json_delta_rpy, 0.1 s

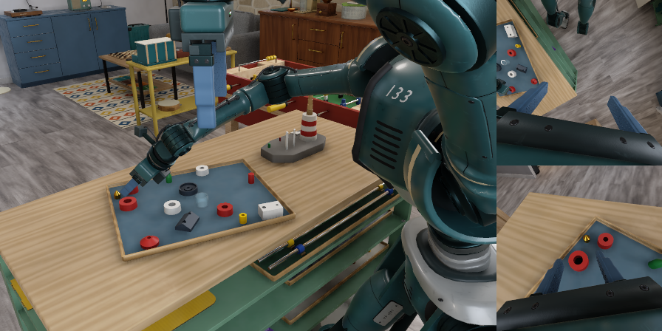R 673 -278 74, 67 -20 -71, -27 -96 2, 60. L 383 163 452, 0 0 -100, 0 100 0, 110. Base. Camera 308 679 622, 6 -89 -45, -100 -6 -1

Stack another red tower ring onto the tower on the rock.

{"right": {"position": {"x": 0.3, "y": 1.2, "z": -1.2}}}
